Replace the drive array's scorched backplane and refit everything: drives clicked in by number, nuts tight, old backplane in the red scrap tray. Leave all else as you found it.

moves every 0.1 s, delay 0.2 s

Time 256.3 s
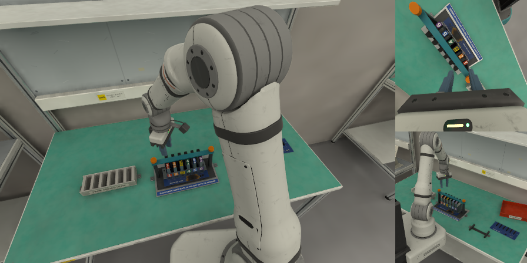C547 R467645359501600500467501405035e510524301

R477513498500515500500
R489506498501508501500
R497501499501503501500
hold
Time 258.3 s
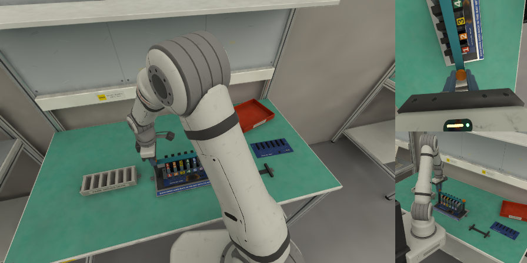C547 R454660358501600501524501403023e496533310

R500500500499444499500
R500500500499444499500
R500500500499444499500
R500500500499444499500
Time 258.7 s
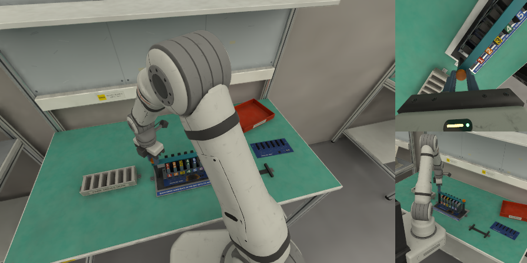C547 R454660358500600501588500453023e496533310

R500500500499444499500
R500500500499444499500
R501500500500445498500
R501500500500445498500
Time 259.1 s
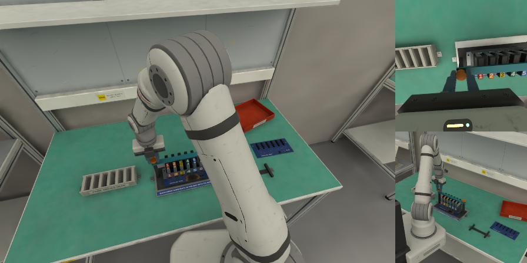C547 R454660358500600500594500534023e496533310

R501500500500444498500
R501500501501444498500
R501500501501444499500
R501500501501444499500
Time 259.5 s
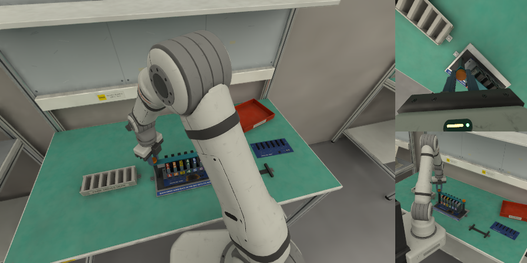C547 R454660358500600499538501593023e496533310

R501500501501444499500
R501500501501444499500
R501499501501444500500
R501499501501444500500
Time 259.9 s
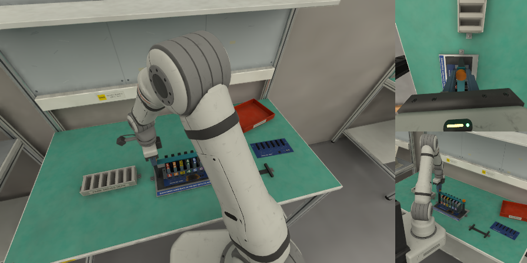C547 R454660358501600499457501590023e496533310

R501499501501445500500
R500499501501445500500
R500499501500444500500
R500499501500444500500
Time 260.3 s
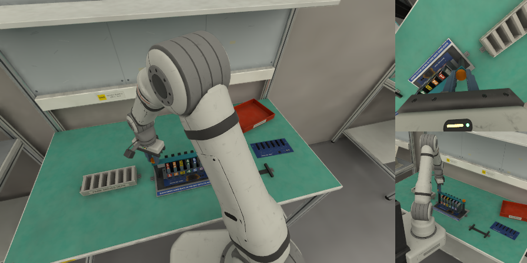C547 R454660358501600500404501528023e496533310

R500499501500448500510
R500499501500467500506
hold
hold
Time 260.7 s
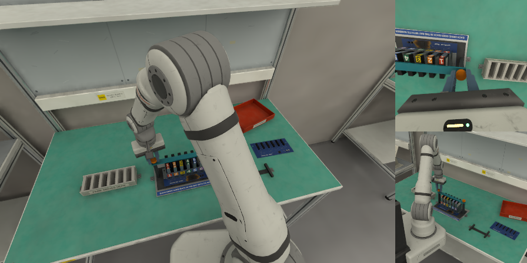C547 R454660358501600500412501453025e496533310

hold
hold
R500500500500523500500
R500500500500546501500
R500500500500555500500
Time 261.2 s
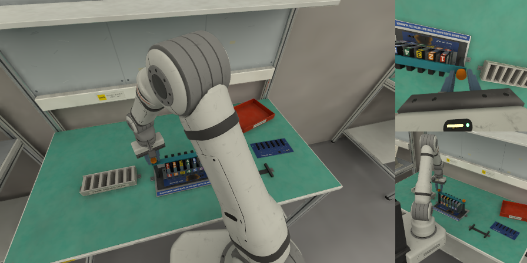C547 R454660358501600500412501453029e496533310

R501500499500556500500
R500500499501556500500
R500500500501555500500
R500500500500555500500
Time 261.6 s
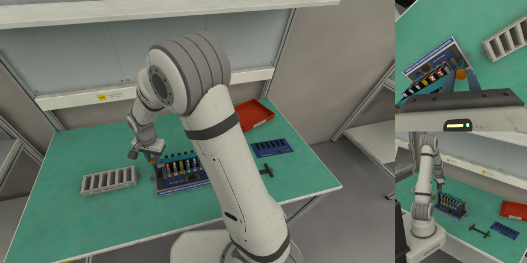C547 R455660358501600500406501533029e496533310

R500500500500556500500
R500499500500556500500
R500499500501556500500
R500500500501555500500
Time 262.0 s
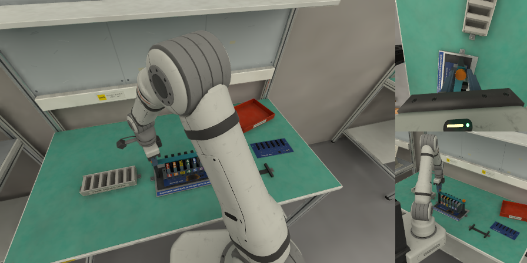C547 R454660358501600500461500592029e496533310

R500500500500555500500
R500500500500556500500
R500500500500556500500
R500500499500555500500
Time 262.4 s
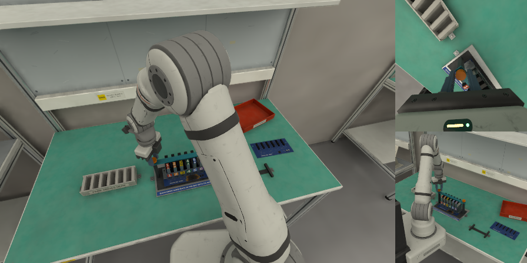C547 R454660358501600500542499591029e496533310

R500500500500555500500
R500500500500556500500
R500500500501556500500
R500499500501556500500
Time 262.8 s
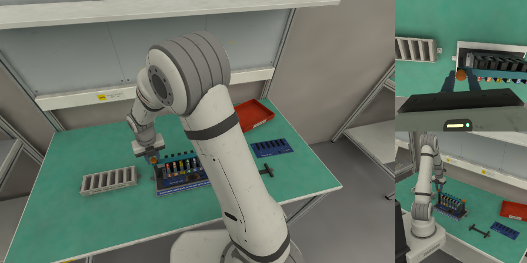C547 R454660358501600500595499530029e496533310

R500499500500555500500
R501500500500555500500
R501500500501556500500
R500500500501556500500
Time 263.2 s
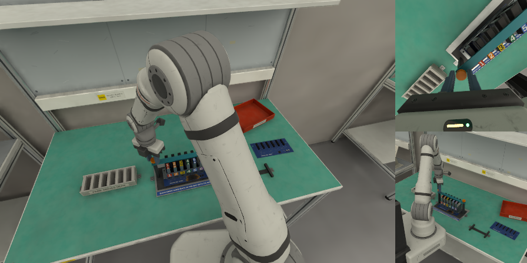C547 R454660358501600500586499449029e496533310

R500500499501555500500
R500500500500555500500
R500499500500556500500
R500500500501556500500
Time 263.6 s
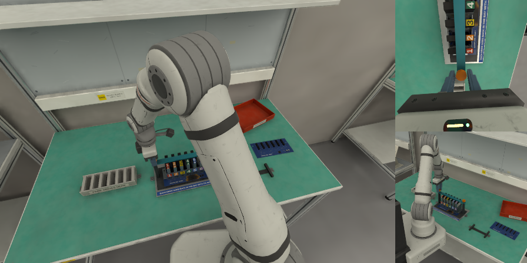C547 R454660358501600500520500402029e496533310

R500500500501552500471
R500500500500532500500
R500499500500512500500
hold
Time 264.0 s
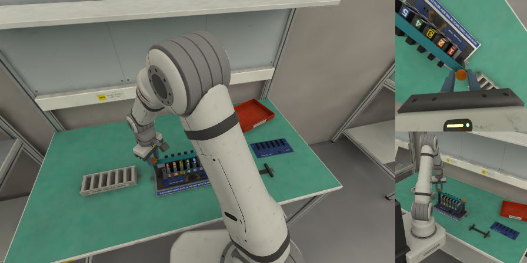C547 R454660358501600500446501416025e496533310

R500500501500496500500
R500499501500476500500
R500499501500455500500
R500499501500445500500
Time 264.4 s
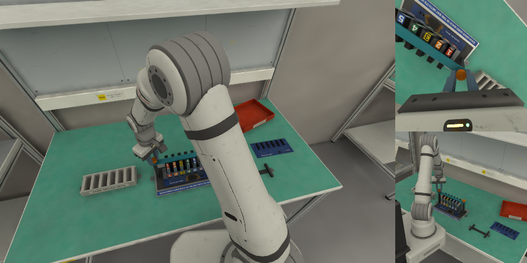C547 R454660358501600500447501415023e496533310

R500499501500444500500
R500499501499444500500
R500499501499443500500
R500499500499443500500
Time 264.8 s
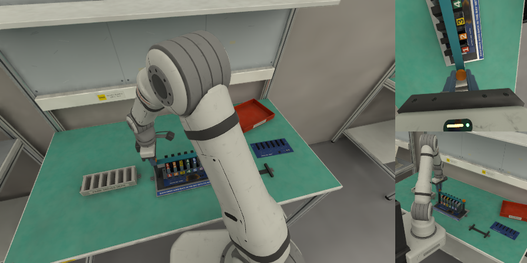C547 R454660358501600501523500403023e496533310

R500499500499443500500
R500499500499443500500
R500499500499444499500
R500499500499445499500
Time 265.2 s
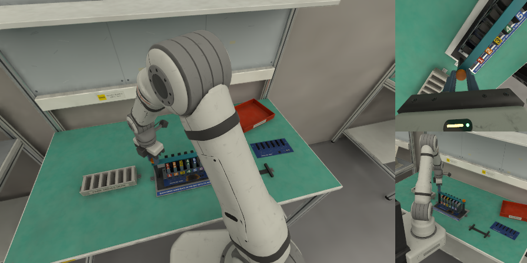C547 R454660358501600501588500453023e496533309

R500499500499445499500
R500499500499444499500
R501499500499444498500
R501499500500444498500
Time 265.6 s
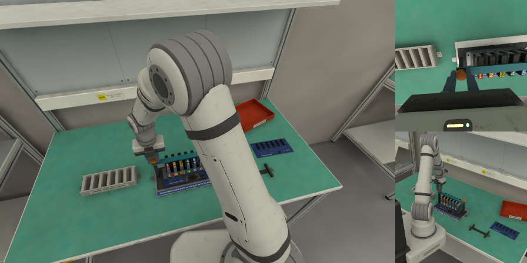C547 R454660358500600501594500534023e496533309

R501499500500444498500
R501499500500444498500
R501499501500444498500
R501499501501444498500
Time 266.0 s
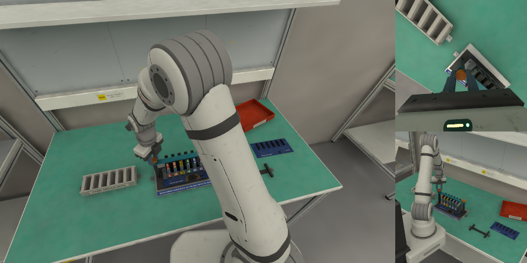C547 R454660357500600500538500593023e497533310

R501499501501445499500
R501499501501445499500
R501499501501444499500
R501499501501444499500
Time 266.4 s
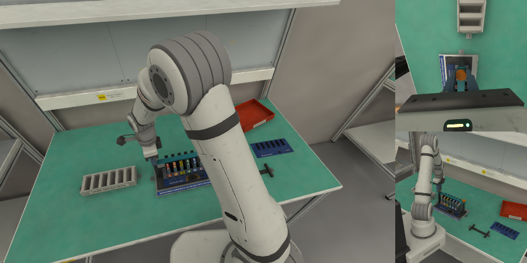C547 R454660358500600499457501590023e496533310

R501499501501444500500
R500499501501444500500
R500499501500444500500
R500499501500445500500
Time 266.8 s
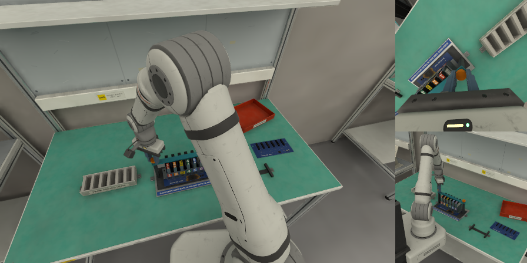C547 R454660358501600500404501528023e496533310

R500499501500448500510
R500499501500467500506
hold
hold
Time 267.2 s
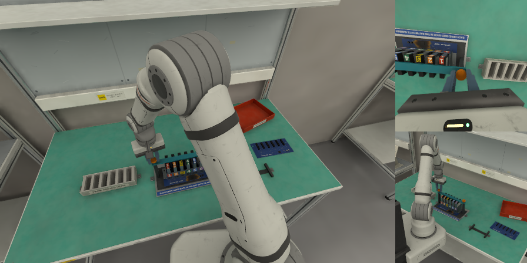C547 R454660358501600500412501453028e496533310

R500500499500500500500
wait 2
R501500500500523500500
R501500500500547500500
R500500500500555500500
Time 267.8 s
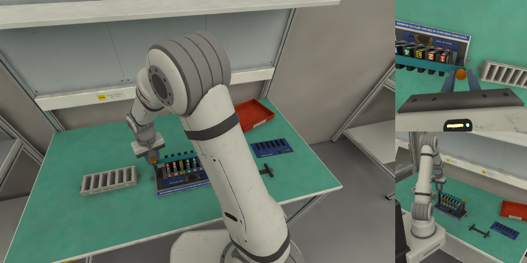C547 R454660358501600500414501450029e496533309

R500499500501555500500
R500499500501556500500
R500500500501556500500
R500500500500555500500
